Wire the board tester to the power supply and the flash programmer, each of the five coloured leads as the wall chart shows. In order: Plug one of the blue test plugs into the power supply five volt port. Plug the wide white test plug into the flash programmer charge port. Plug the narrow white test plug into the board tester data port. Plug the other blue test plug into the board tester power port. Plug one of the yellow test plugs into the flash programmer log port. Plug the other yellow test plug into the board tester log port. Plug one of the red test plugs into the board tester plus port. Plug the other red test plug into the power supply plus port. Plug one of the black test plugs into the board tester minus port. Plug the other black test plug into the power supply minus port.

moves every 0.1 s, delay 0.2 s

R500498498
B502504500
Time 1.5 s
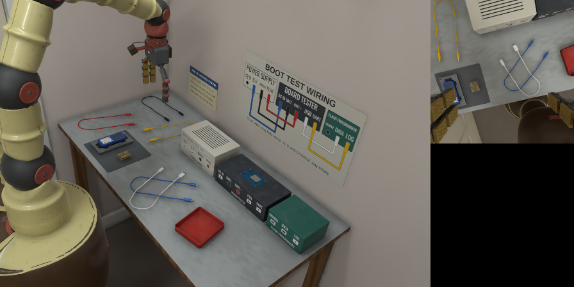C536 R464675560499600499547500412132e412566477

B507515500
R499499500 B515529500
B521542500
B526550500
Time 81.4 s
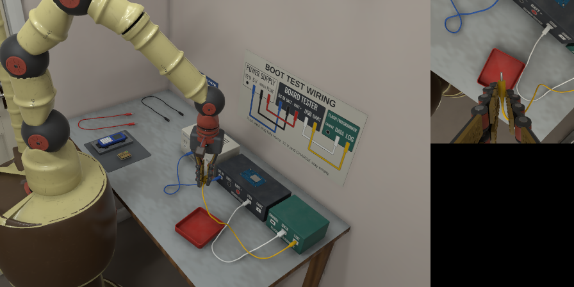C536 R510709488500600501597500477010e427571488

R542547513499529498500
R539546514500528498500
R536545513500524498500
R534544513500518498500
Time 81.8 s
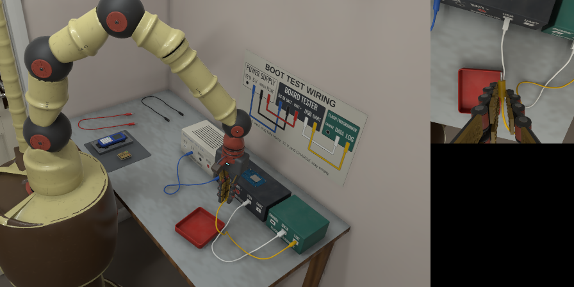C536 R529727490499600500581501441010e451583489

R530541513500512499500
R526537513501507499500
R520528511
R513519509
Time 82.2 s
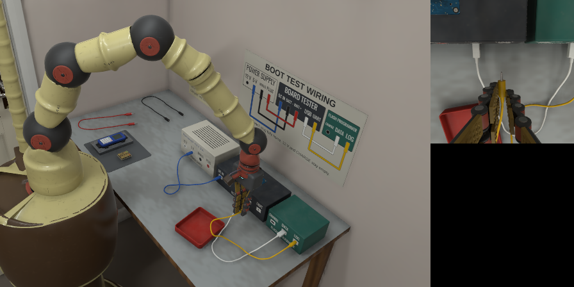C536 R542744494498600499565501424010e468597491

R506508505
R501502502
R499499501
hold
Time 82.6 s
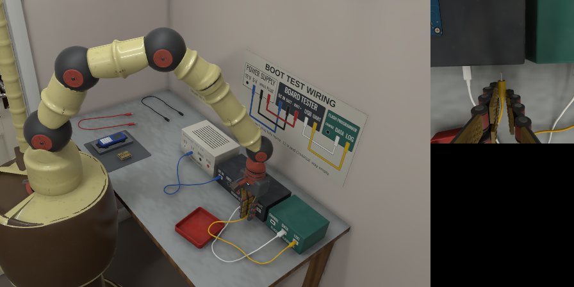C536 R548751497500600500564500423010e475605493

hold
hold
hold
hold
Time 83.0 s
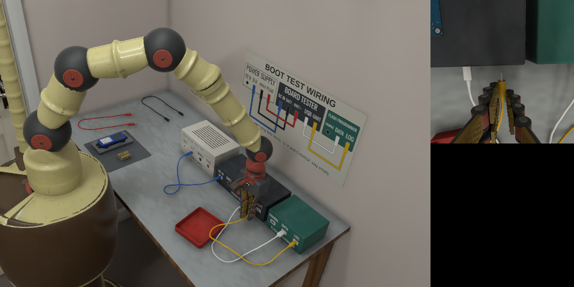C536 R548751497500600500564500423010e475605493

hold
hold
hold
R501498503
R504498506
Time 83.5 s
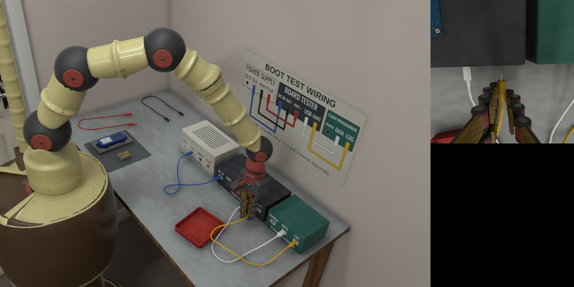C536 R548751497500600500564500423010e475605493

R506498508499501500500
R506498507
R506498506
R505498505501500499500
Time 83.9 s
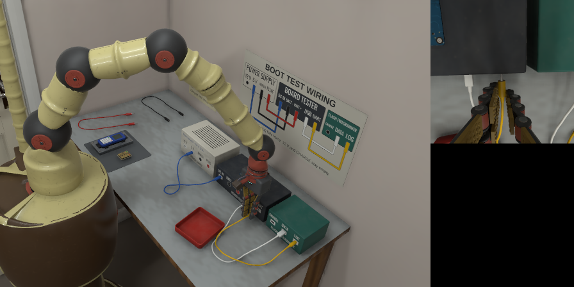C536 R550751499499600500563500423010e476606494

R506497506
R508496507
R509494508499500500500
R509494508499500500500
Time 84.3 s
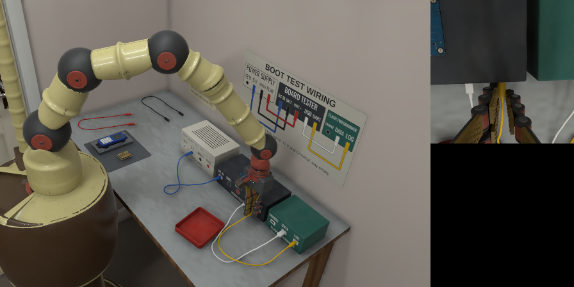C536 R552751501499600500563501423010e477607495

R508495507501500497500
R506496505503500495500
R503496502
R501496500501500498500
